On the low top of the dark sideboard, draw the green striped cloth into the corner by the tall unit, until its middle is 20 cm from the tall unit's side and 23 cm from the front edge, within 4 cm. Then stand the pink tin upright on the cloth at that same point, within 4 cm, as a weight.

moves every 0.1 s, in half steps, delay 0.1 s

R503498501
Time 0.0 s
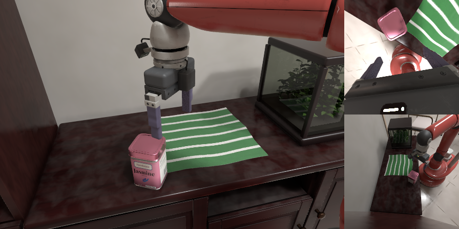C531 R497572361500600500553500585110e569522312

R495504502500492500500
R484512507500478500500
R474520511500466500500
R469522514501462502500
R462526517499470503500
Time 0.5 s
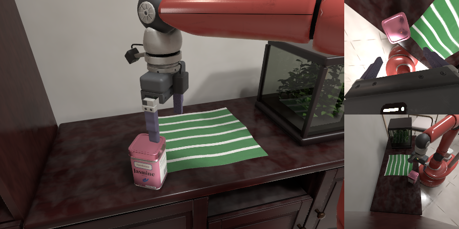C531 R492576363500600500535500594110e565523314

R454534520
R452536521
R460530518
R474516511
R491506504
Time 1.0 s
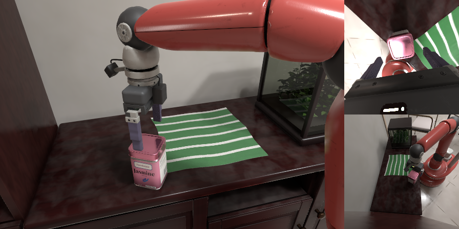C531 R481583367500600499529501596110e555525320

hold
hold
hold
hold
hold
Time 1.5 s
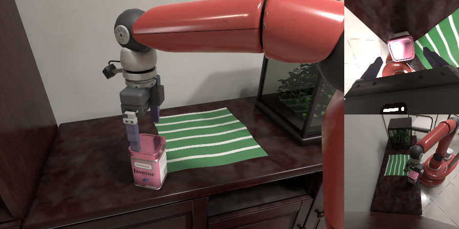C531 R481584367500600500529500596110e555525320

R503498501
hold
hold
R503516501
R503536501
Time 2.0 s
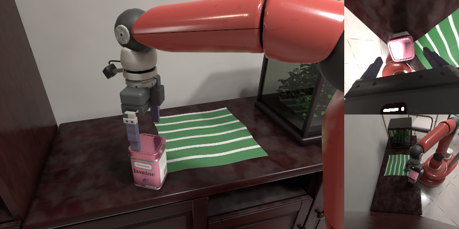C531 R481585367499600500529500596110e555525320

R503554501
R502560499
R502558499
R502546499500502500460
R501526502500502500460
